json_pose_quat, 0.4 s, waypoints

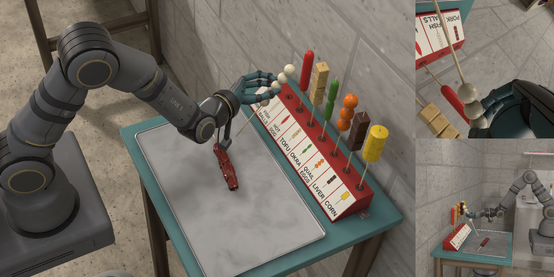R 608 22 211, 96 -28 -1, 28 96 -7, 19, tips 12 23 104, 20 53 105, 5 56 105. Base. Camera 96 -730 1099, 27 58 -77, 91 -42 0
{"arm": {"position": [0.608, 0.022, 0.211], "rotation": [0.693, 0.079, 0.705, -0.124], "gripper": 0.019, "thumb": [0.012, 0.023, 0.104], "index": [0.020, 0.053, 0.105], "middle": [0.005, 0.056, 0.105]}, "base": [0.000, 0.000, 0.000]}

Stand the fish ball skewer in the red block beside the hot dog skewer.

{"arm": {"position": [0.668, 0.092, 0.244], "rotation": [0.783, 0.169, 0.531, -0.276], "gripper": 0.004, "thumb": [0.012, 0.029, 0.102], "index": [0.020, 0.050, 0.104], "middle": [0.005, 0.054, 0.104]}}
